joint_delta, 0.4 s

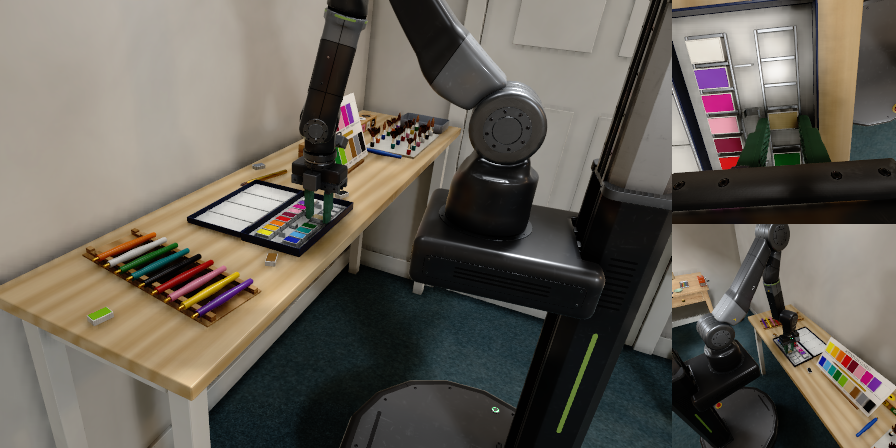R joints -1 51 117 -14 13 112, 403 -70 25, -1 -5 -100, -99 13 1, 31. Torso joints 480. Base. Camera 98 857 497, 24 -86 -45, -95 -31 7

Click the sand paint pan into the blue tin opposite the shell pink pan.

R500497503496495508515 B500500500
